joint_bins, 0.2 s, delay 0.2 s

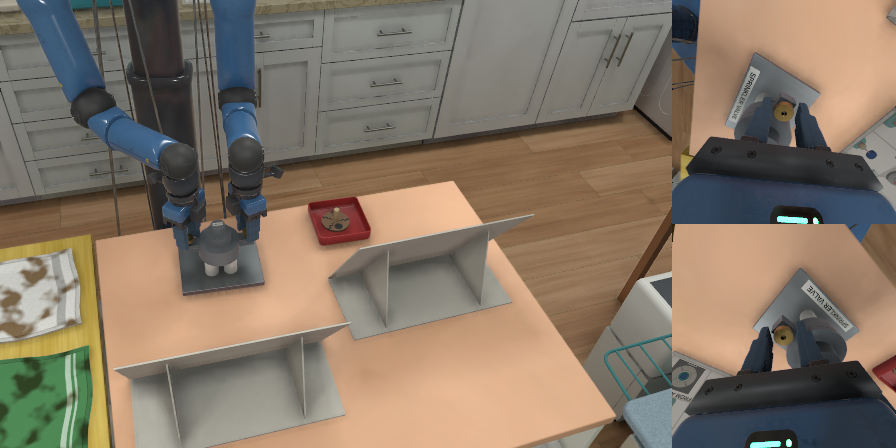R joints -42 20 82 0 -103 -17, 436 106 976, 0 0 -100, -86 51 0, 35. L joints 4 -2 112 0 -109 -66, 416 242 976, 1 0 -100, 88 48 0, 35. Torso joints 828. Base. Camera 1489 264 2040, -71 12 -69, 10 99 8

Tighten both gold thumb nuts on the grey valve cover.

127 129 127 126 128 42 95 128 128 128 128 128 212 95 128 128 128 128
